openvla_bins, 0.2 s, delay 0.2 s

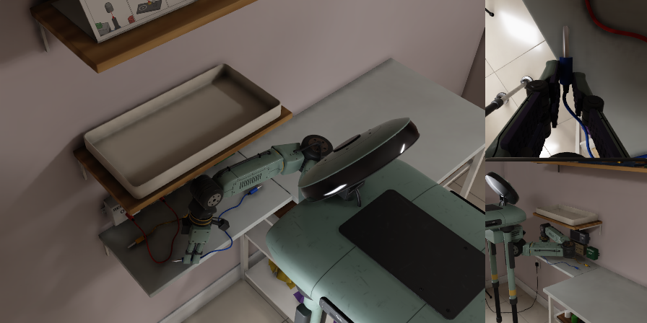R -147 269 1648, -21 77 60, -18 -63 75, 13. Base. Camera 1412, 0 -70 -71

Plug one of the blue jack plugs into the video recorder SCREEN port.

155 110 140 110 152 157 0 128 128 128
